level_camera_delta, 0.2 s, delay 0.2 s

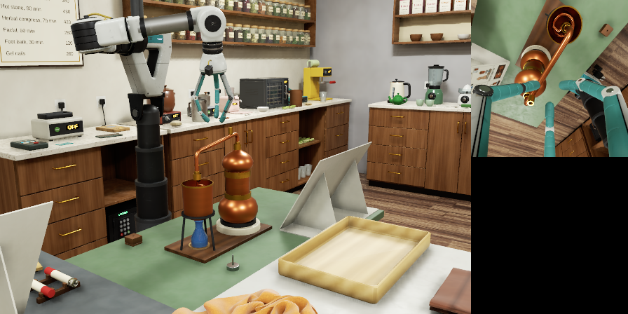R -66 168 1435, 0 97 24, -80 -14 58, 36, tips 0 -25 199, 21 13 199, -21 12 199. Base. Camera 1292, 0 20 98, 100 1 0

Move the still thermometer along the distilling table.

R502502498500500500501t500500500i500500500m500500500 B548461578
